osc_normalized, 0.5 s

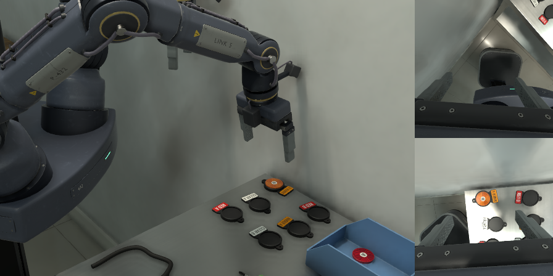R 545 77 121, 13 19 -97, 81 -58 0, 110. L 317 205 259, 0 0 -100, 0 -100 0, 110. Camera 646 -904 653, -21 86 -47, 97 23 0

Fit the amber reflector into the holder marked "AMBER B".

done
